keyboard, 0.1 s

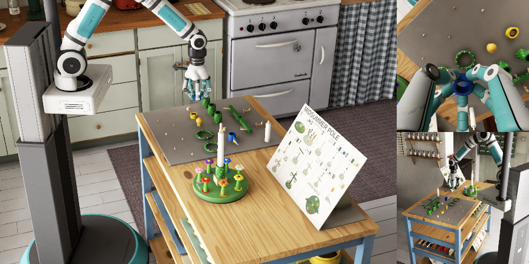R -12 1066 2139, 0 100 0, 95 0 33, 28, tips 0 -22 146, 21 -7 145, 14 17 146, -13 17 146, -20 -7 145. Base. Camera 2073, 0 50 86, 100 1 0

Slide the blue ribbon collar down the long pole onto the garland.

> d4 r9 s22 x15
